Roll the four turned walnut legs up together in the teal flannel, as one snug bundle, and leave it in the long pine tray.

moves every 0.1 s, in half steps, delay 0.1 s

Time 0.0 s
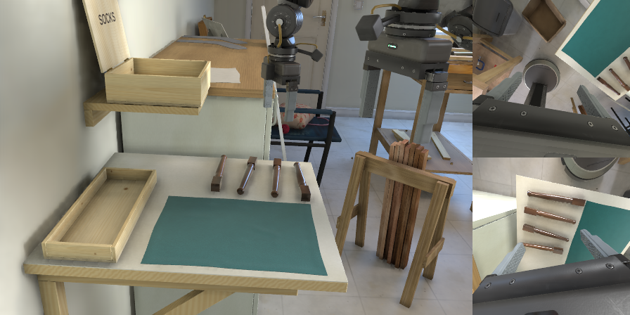C523 R530573496500600500535500406110e567470534 L560546394500600500465500594110e609446359

hold
R509492502
R520482507
R537466513
R555452520
R570440526
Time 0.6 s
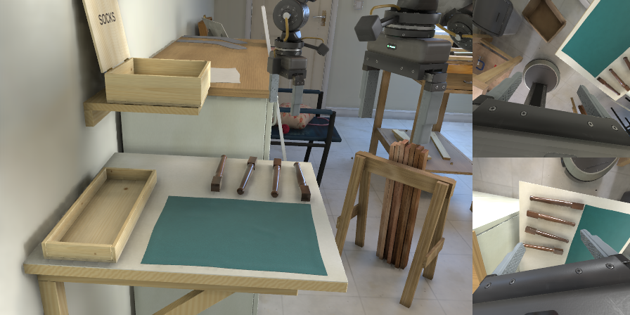C523 R536567498500600500535500406110e573468539 L559546394500600500465500594110e609446359

R578432528
R579430530
R575434529e584476537
R561448523e573468521
R546460518
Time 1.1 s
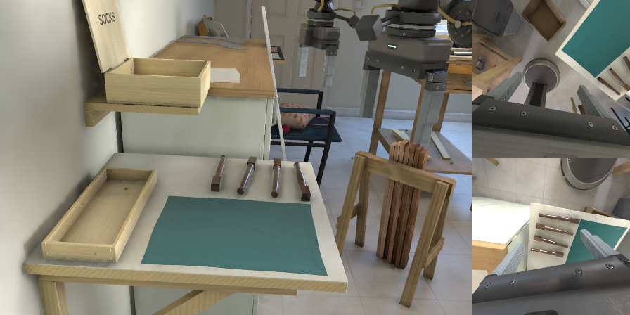C523 R554551505499600499535500406110e594463550 L560546394500600500465500594110e609446359

R528476509
hold
R502498502
hold
hold
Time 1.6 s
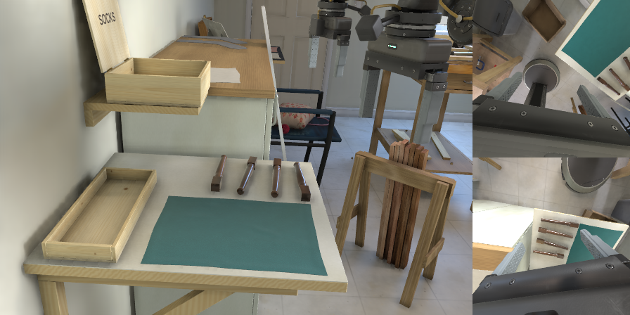C523 R558548507500600500535500406110e598462551 L559546394500600500465500594110e609446359

hold
hold
R500498498
R500498498
hold
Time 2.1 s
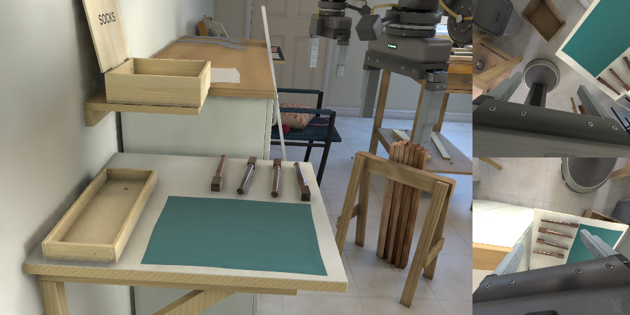C523 R558548506500600500535500406110e598461551 L560546394500600500465500594110e609446359

hold
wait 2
R500500502498498500500
R500500502496496501500
R501500504496494503500
R503500506494492503500
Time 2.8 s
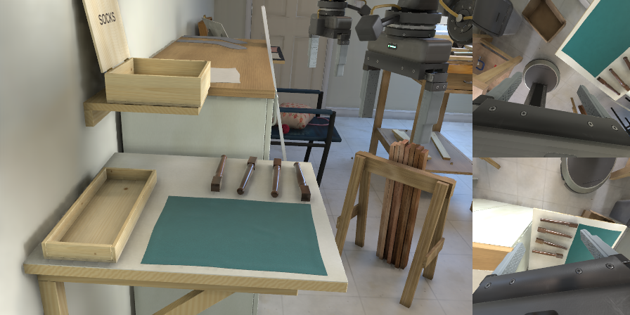C523 R558548507499600498537498407110e599463552 L560546394500600500465500594110e609446359

R503502506493488503500e519514515
R503504506493486503500
R501504504491484504500
R500506502489482504500
R500508502487478506500
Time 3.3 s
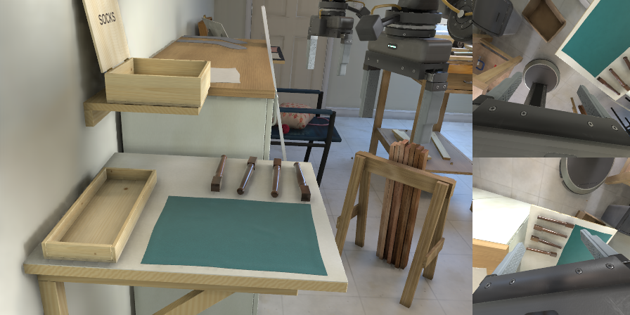C523 R558549508497599490549493413110e604469558 L560546394500600500465500594110e609446359

R500508500487476508500
R499510496485472509500
R498512490485470509500
R497512484486466511500e511552524
R494512481484462513500e506558521
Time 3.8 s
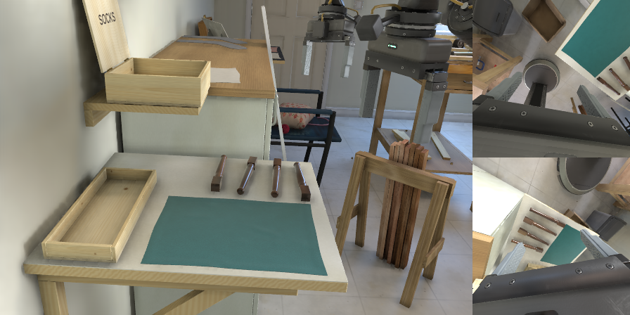C523 R558551507493597476569487429110e608481565 L560546394500600500465500594110e609446359

R493512475484458515500e500564520
R490512469485456517500e493564518
R489510461485454519500e486564515
R486508456484450521500e481560508
R483504452486448525500e474558503
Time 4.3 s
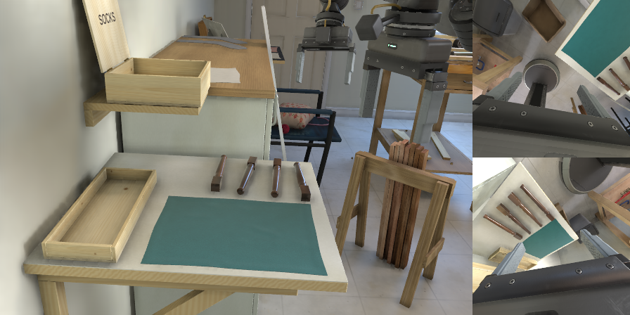C523 R555554498492591460593493464110e606497568 L560546394500600500465500594110e609446359

R483500450489446527500e467554500
R484498446489444528500e462546491
R483494442491442530500e453540488
R481488441494440532500e448530483
R483484442496440533500
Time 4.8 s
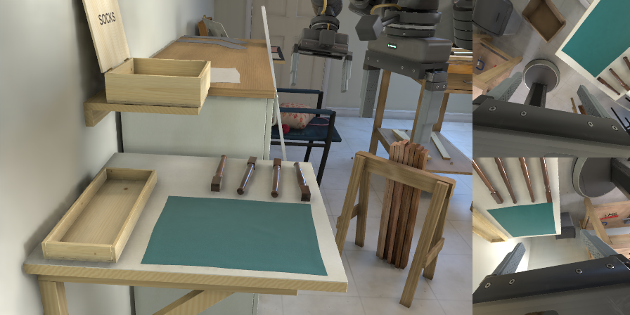C523 R551553485492585448598516513110e596508566 L560546394500600500465500594110e609446359

R483482444496442535500
R484478446499442537500e449512475
R484474448501442536500e450490473 Le498500500
R487472452505442538500e454474472
R487470452507438539500e449468467
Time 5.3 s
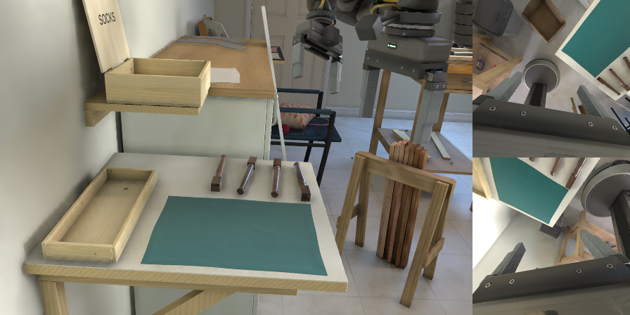C523 R547549472494583444573541554110e584509560 L560546394500600500465500594110e609446359

R492470449512428543500e442458460
R503486453517428536500e443452456
R515504461522428530500e446448453
R521512472525428526500e450444448
R523514483527430524500e458440449
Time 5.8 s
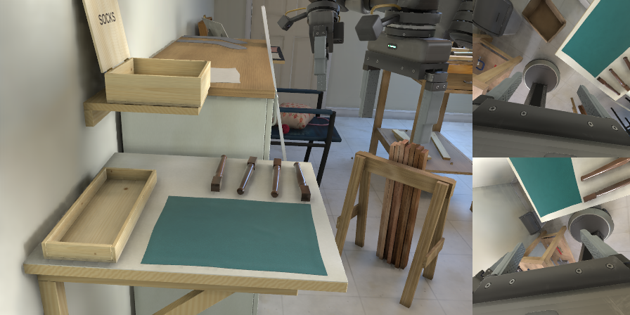C523 R548546462501590456512543589110e569497548 L560546394500600500465500594110e609446359

R520514496528434521500e468432449
R515510505528440517500e477432451
R512506512529446515500e481434455
R509504517527452513500e488438457
R504500522524458510500e495442462
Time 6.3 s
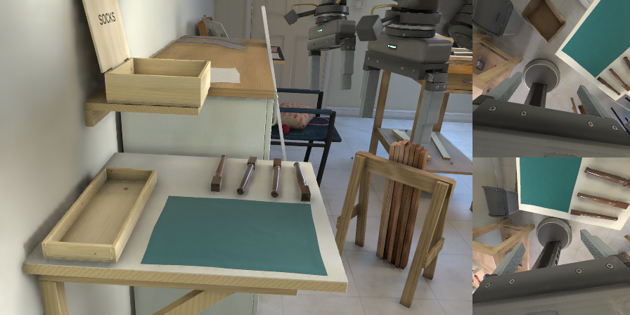C523 R552549463503598480460519590110e564481537 L560546394500600500465500594110e609446359

R502498524522464508500e500448467
R502496522520470507500e503454471
R502496520517476505500e504460477
R501494516513482504500e505470481
R501496514511486502500e504476487
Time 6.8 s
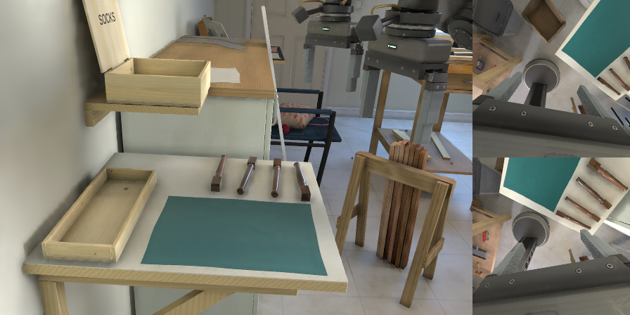C523 R552548468501600497438503579110e564470530 L560546394500600500465500594110e609446359

R500498510506492501500e504484491
R499498504504496501500e501492496
hold
hold
hold
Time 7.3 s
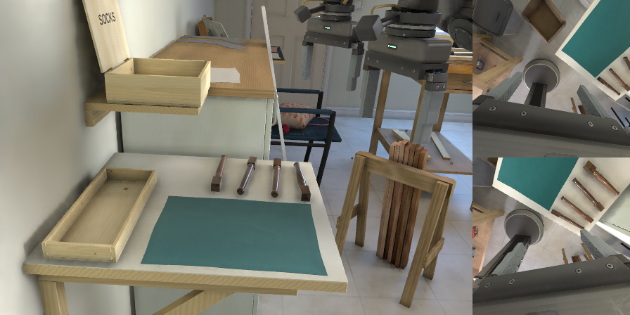C523 R552548470500600500435500576110e565468529 L560546394500600500465500594110e609446359

B500500498
B500500490
B500500478
R501500504 B500500467
B500500458
L501500504 B500500448
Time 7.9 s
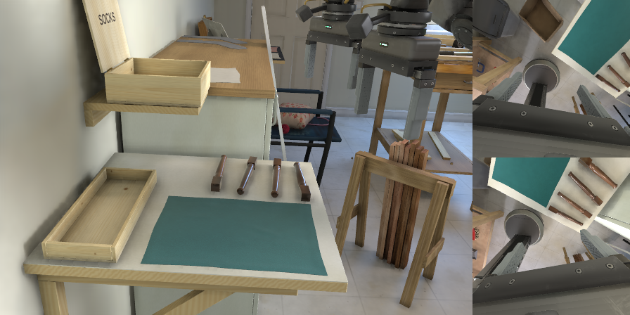C523 R556548478500600500441500581110e575468538 L558546402500600500472500596110e603446365

R502500502 B500500439
B500500433
L502498502 B500500427
B500500424
R502500502 B500500421
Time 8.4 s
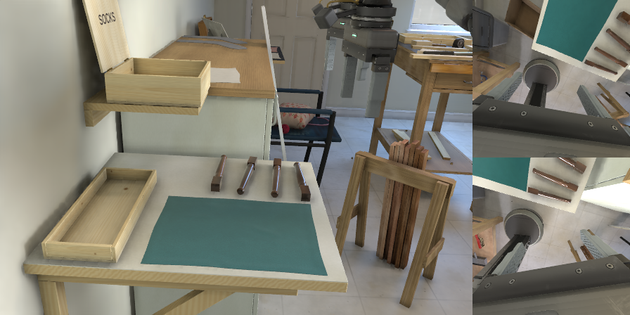C523 R573548505500600500462500593110e607468559 L556546430500600500496500600110e591446384

L500500500 B500500420
B500500421
B500500425
B500500429
B500500435
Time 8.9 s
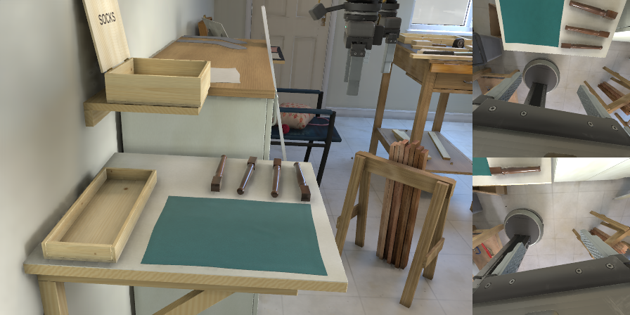C523 R601548530500600500490500600110e648468571 L563546463500600500525500597110e583446408

B500500441
R500498498 B500500450
R498498498 B500500460
L497500496 B500500470
R497500496 B500500481
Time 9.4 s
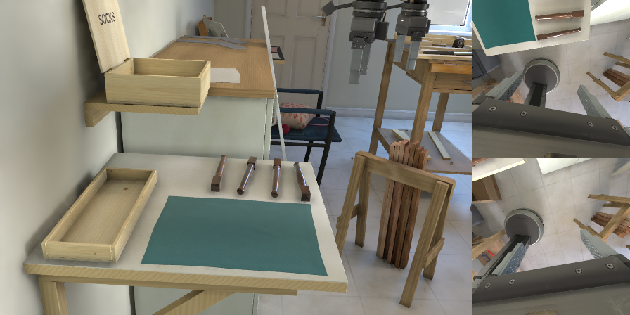C523 R622548541500600500510500600110e675468573 L573546483500600500543500590110e582446424

R497500496 B500500491
L499500496 B504500504
R498500498 B513500519
L496500499 B523501535
R488502500 L488504500 B532501548
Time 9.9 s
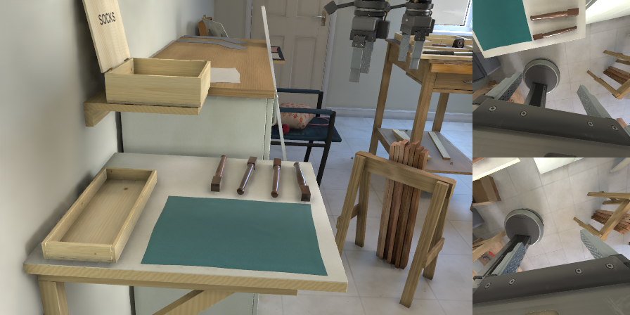C523 R619547542499600500509500600110e664468575 L570546483499600500542500591110e577446422

R486502499 B540502558
L491504498 B545503566
B549503572
B551503572
L501498496 B550503573
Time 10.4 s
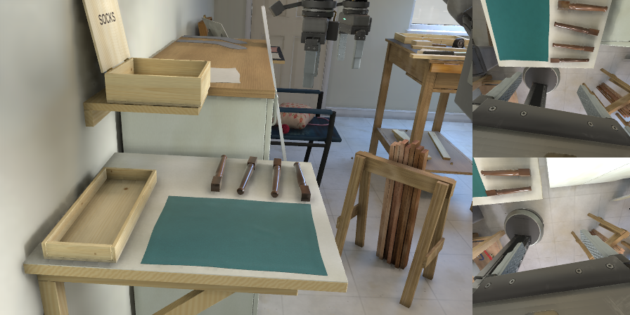C523 R569548534500600500485500599110e604468577 L536546466500600500520500598110e557446408

R498500498 B547503569
B543503562
B535502551
B527501539
R511496502 L509496502 B518501525
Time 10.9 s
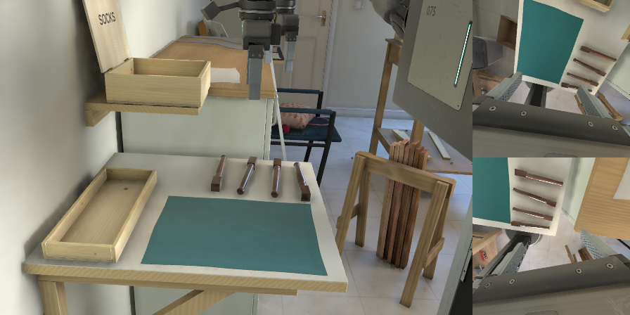C523 R524548515500600500463500593110e553468567 L507547441501600500497500600110e543446391

B508501512
R509498506 L505498507
L505498505
hold
R498500498
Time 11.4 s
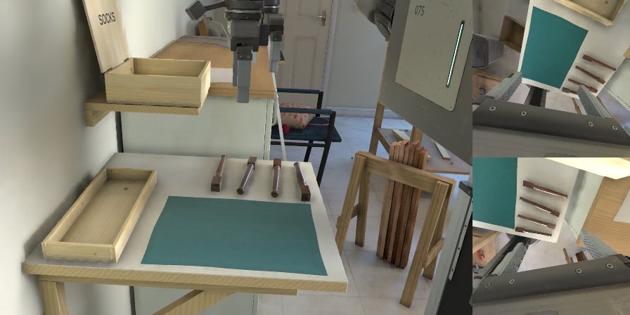C523 R520548513500600500460500592110e548468566 L505546438500600500494500600110e542446390

hold
hold
hold
hold
R504518497496490503493e503504506 L502502491500484500500 B500500500
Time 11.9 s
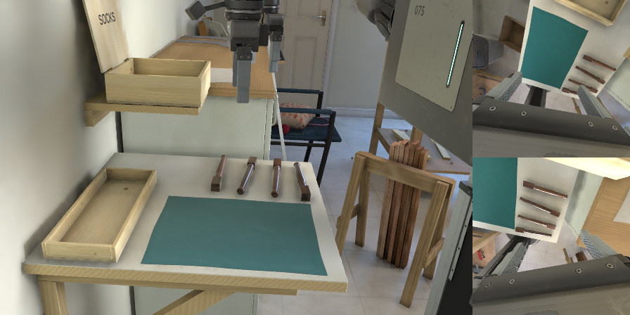C523 R519548513500600500460500592110e548468566 L505546438500600500494500600110e542446390

R505540493493480503476e506512513 L503508481500464502500
R510566488487464506500e505540526 L502514469500440502500
R514588485481452508469e503566540 L505518462498420502500
R519606484477442506500 L508520454496404503500
R521616484472440505477 L507520452497398505500
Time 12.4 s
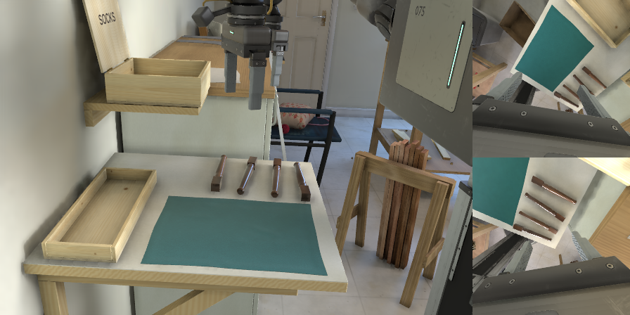C523 R522562510497599490436506577067e548479572 L506549431499600499450500587110e538447383

R530618478472438503500 L507522450496396503500
R538614475472438501485e509612535 L509522450498396502500
R553606468473438499500e502600522 L511522447496394501500
R566596463475444497497 L511522447496396501500
R575576457481452495500 L509522451496396501500e483518463
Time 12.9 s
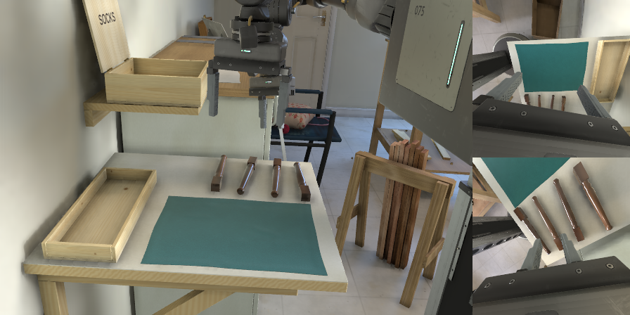C523 R531591504508594468407519531035e548504578 L508555419499600495401500513110e533452371

R577558457485460495500 L511522451496396499500e484520460
R566538463489472496500 L511522449496396499500e484522456
R550524472491482498500 L511522449495394497500e482526448
R526510485496492499500 L509522451497396496500e483528444
L512522453497396496500
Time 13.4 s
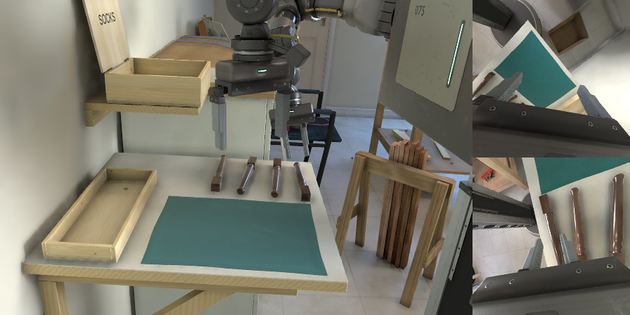C523 R547602495521590462403523503035e543512575 L510560406506600494429500430110e528458359

R502500500 L512522453497394496500
L510520453499396496500
L509520451499396496500e500532425
L510522453499396496500e505530428
L510522455501396496500e510532423
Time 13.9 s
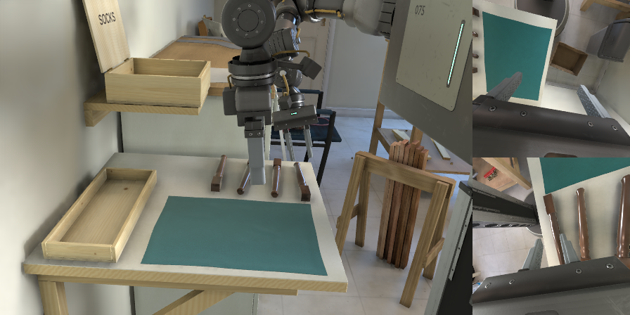C523 R548603495521590462403524502035e543512575 L513566394512599502512500401110e527466341

L508522456501396496500e514534420
L506520454502396498500e520534419
L508522454502396498500e523532425
L506520456504400497500e527530428
L505518460504408497500e527528436
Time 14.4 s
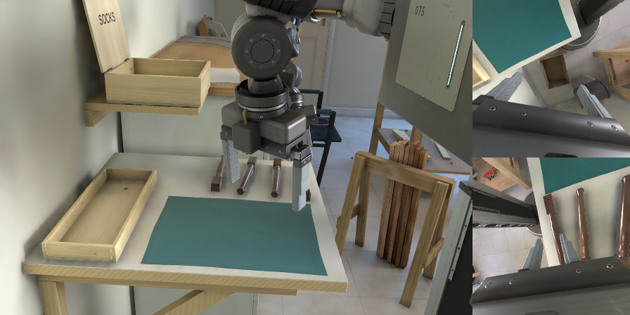C523 R548602495521590462403524502035e543512576 L514571383508599513585500448110e532475321

L504514469504426499500e523522451
L502510477502448500500
R500500500 L500506488500472500500
hold
hold
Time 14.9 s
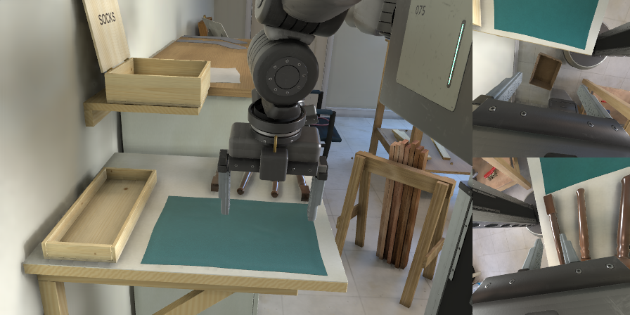C523 R548602495521590462403524502035e543512575 L515574377501598517600500494110e536478314

hold
hold
R499518492500496500500e490518492 Le500500500
R497536486500492500500e479534484
R499554482500492500500e474548478
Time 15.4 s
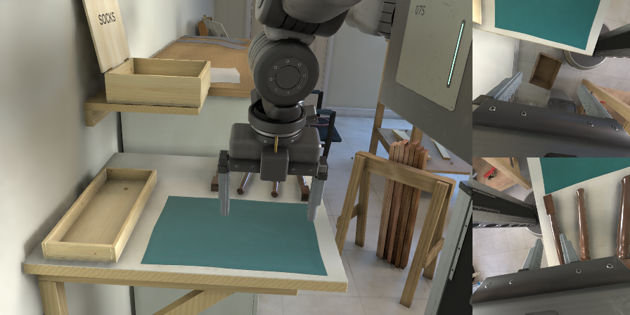C523 R547605494522590462403524501035e541515574 L515574377501599517600500494110e536478314

R501560482500494500466e473546476
R502554487
R503536493
R504518497
R502508500
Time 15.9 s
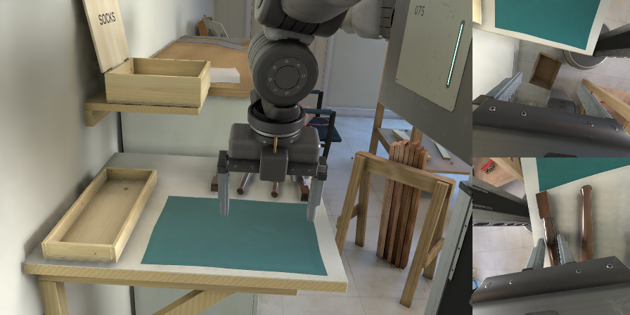C523 R547616491523590463403524497021e537523570 L515574377501599517600500494110e536478314

hold
hold
hold
hold
R502488500
R500464498
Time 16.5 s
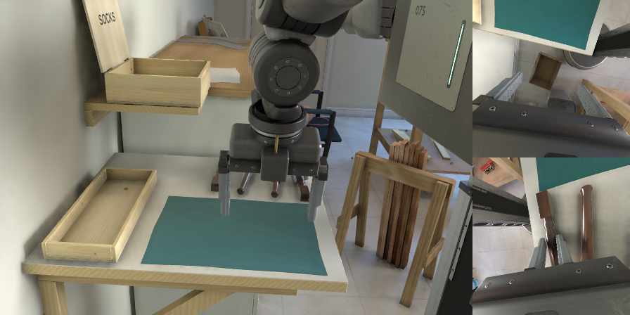C523 R548616491523590463403524497021e537523570 L515574377501599517600500494110e536478314

R489432484
R477418464500502500500
R455436433e437454445
R434468407500504498500e415474416
R421490391500504498500e410490397
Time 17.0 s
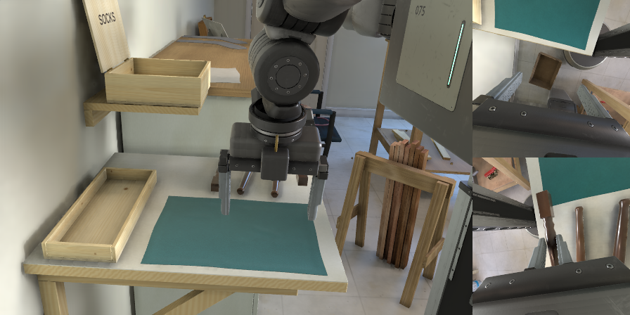C523 R541601482522590463403524498021e527513561 L515574377501599517600500494110e536478314

R421498391500506500500e420498397
R423500390e431498393
R425500392498506502500e444498396
R425498390
R425502394500506500500
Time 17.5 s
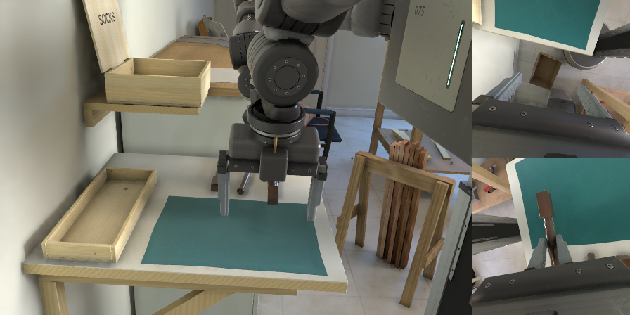C523 R522601454522590462403524503021e510513534 L515574377501599517600500494110e536478314

R428522399500506500500
R437542412
R461560446498502502500
R482564479
R496556499
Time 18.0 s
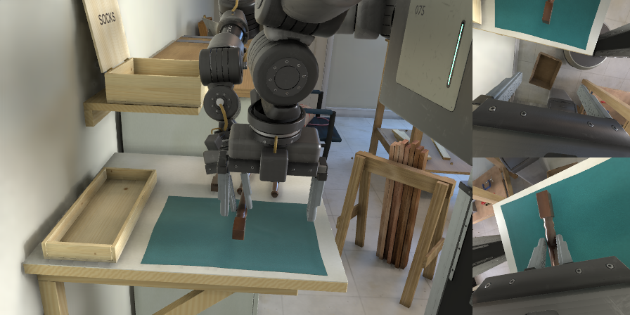C523 R507610434521590462403525505021e505521515 L515574377501599517600500494110e536478314

R501540504500500502510
R500520502500500500505
R500508500
hold
R500502500
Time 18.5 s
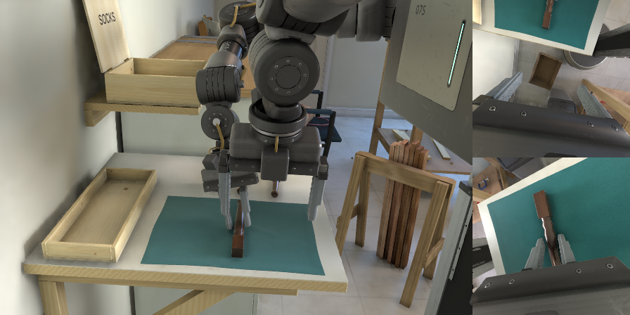C523 R507617434521590461403524505026e505525514 L515574377501599517600500494110e536478314

hold
hold
hold
hold
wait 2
R500478500
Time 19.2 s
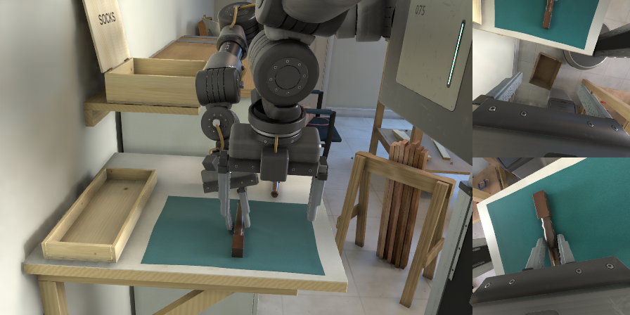C523 R507617434520590461403524505026e505525514 L515574377501599517600500494110e536478314

R501452504502500502500
R501420516505502505500e497432517
R505410538514504508500
R506444578529506513500
R509488616542510519505
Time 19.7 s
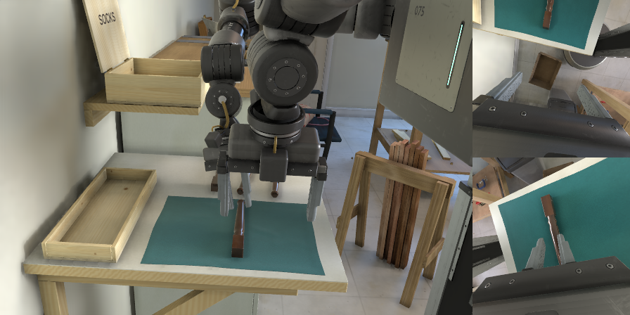C523 R507601439516593467402520509026e505510518 L515574377501599517600500494110e536478314

R512514640540510517500 L500500500
R513514646531506513512e517472558
R516510650522504508500e527478580
R519502645516502507506
R520500639513502504500
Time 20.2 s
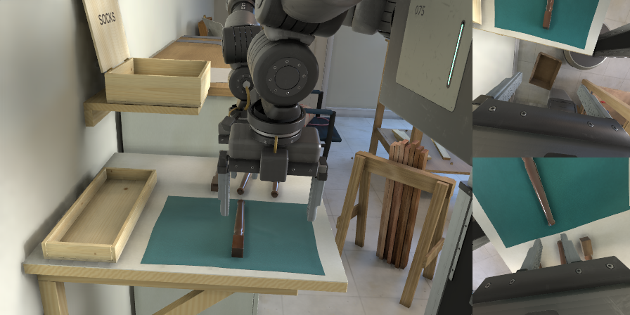C523 R511603473503600492402504518044e510503534 L515574377501599517600500494110e536478314

R518500629511502504500
R513502603509502502500
R509500572507502503500
R505500538
R503500514502500500503e505492505
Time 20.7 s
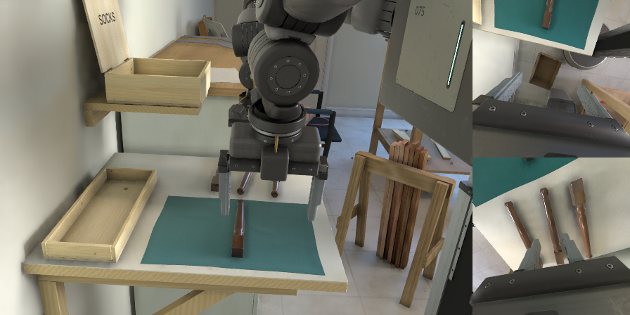C523 R514603499499600499402500520044e520503552 L515574377501599517600500494110e536478314

Re497490493
hold
hold
hold
hold
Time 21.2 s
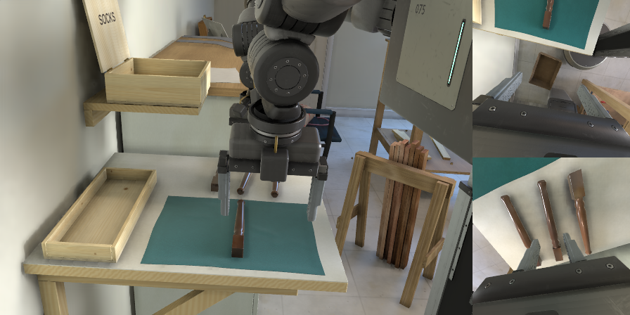C523 R514603500500600500402500520047e520501551 L515574377501599517600500494110e536478314

hold
hold
R498518500
R496538501500502500500
R496556501e493550495
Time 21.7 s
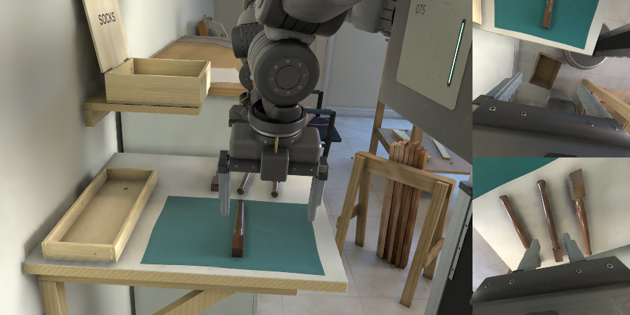C523 R514607500500600500402500520047e519504551 L515574377501599517600500494110e536478314

R498562500500502500460e496566503
R500554500500500500460e501560504 Le502500498
R500538500500500502460
R500518500500500502500
hold
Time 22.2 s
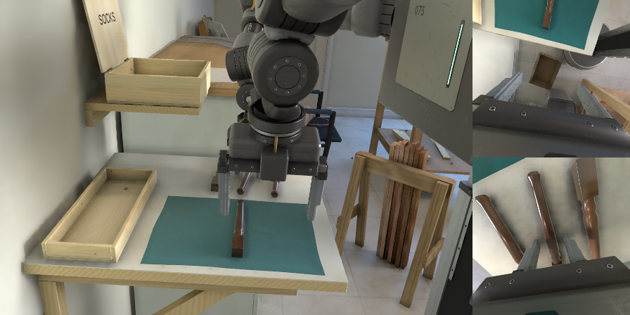C523 R514618500500600500402500521046e519515551 L515574377501599517600500494110e536478314

R500500500
R500500500500500500469
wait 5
R498502500
hold
hold
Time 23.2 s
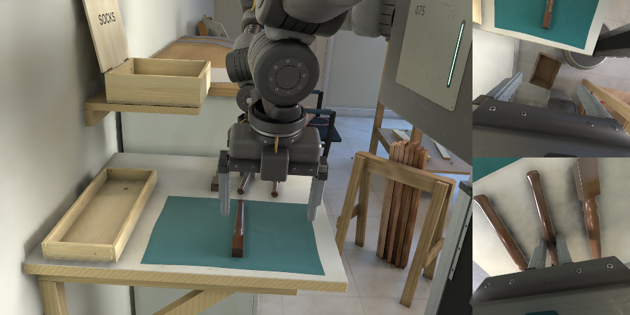C523 R514618500500600500402500521020e519515551 L515574377501599517600500494110e536478314

hold
R500482502
R500458500500504500500
R502426487500516500500
R505412473500534500500
R507434450500562500500
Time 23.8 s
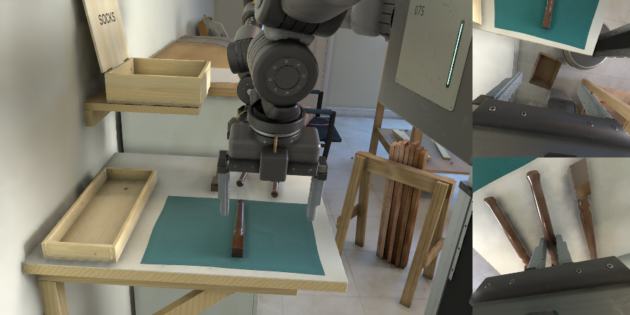C523 R514608499499600500404499528020e519507551 L515574377501599517600500494110e536478314

R510468431500588498500e464474436
R510494421500600498500
R509500417500604500500
R511500419500604500500
R511498419500604500500
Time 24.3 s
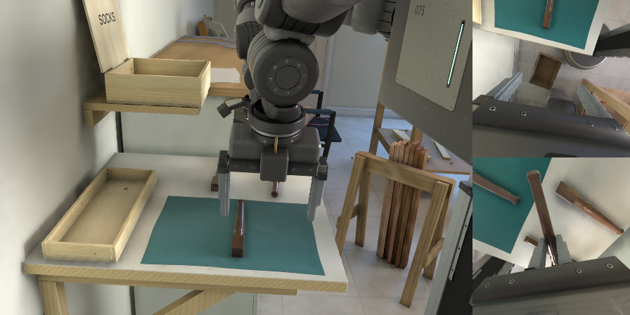C523 R516602481500600500451500587020e509505532 L515574377501599517600500494110e536478314

R505500420498604500500e474504413
R493500418498604500500
R477500421500604500500
R463500421500604498500
R455500423500604500500
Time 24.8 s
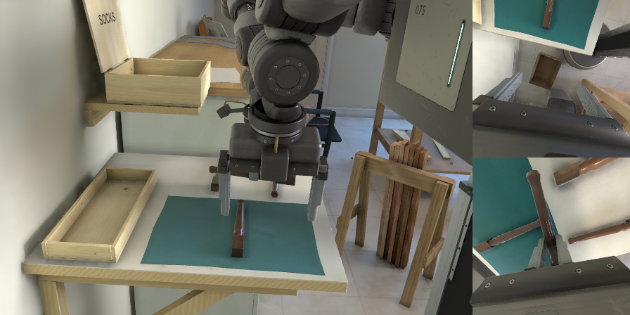C523 R514602461500600500539500592020e504507512 L515574377501599517600500494110e536478314

R453498423498604500500
R453498423498604502500e495506432
R451504424500604500500e498492423
R454524429500596500500e500510425
R460544438500582500500e500536435
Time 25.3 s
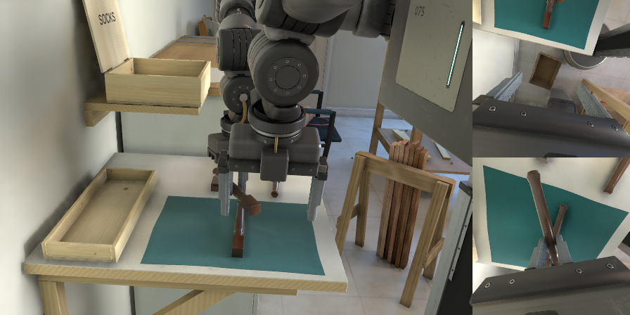C523 R502603441500600500596500526020e503508494 L515574377501599517600500494110e536478314

R475562462500552502500
R489566484498524502500
R498558498
R501540504500502500510
R500520502500500500506
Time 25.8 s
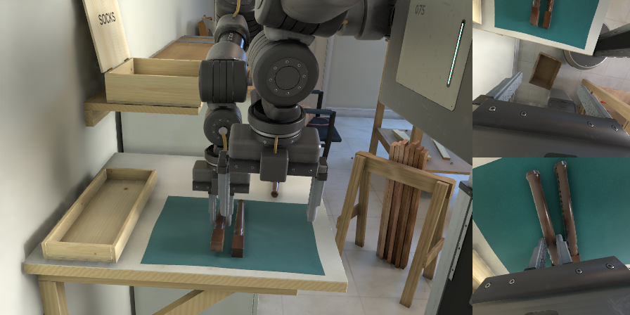C523 R497617435500600500600500494020e503520488 L515574377501599517600500494110e536478314

hold
hold
hold
hold
R502480500
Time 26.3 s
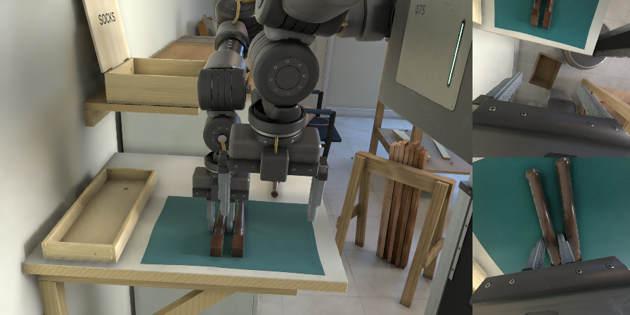C523 R497618435500600500600500494026e503521488 L515574377501599517600500494110e536478314

R502456500
R501426506
R503410518500500502500e498428525
R514424552501502506500e499418549
R529456588502502510500e502436575
